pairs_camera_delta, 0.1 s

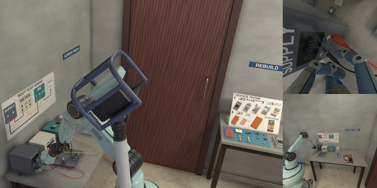R -645 452 1605, -72 63 30, 67 74 4, 29, tips 0 25 111, 18 11 147, -18 10 147. Base. Camera 2006, 8 -90 -43

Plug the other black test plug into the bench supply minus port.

position x=+2 y=+3 z=-1 rotation rx=+1.2 ry=+0.1 rz=+1.1 grip=-1 index index_x=+0 index_y=+0 index_z=+0 middle middle_x=+0 middle_y=+0 middle_z=+0 | base forward=+0 left=+0 turn_left=+0.0
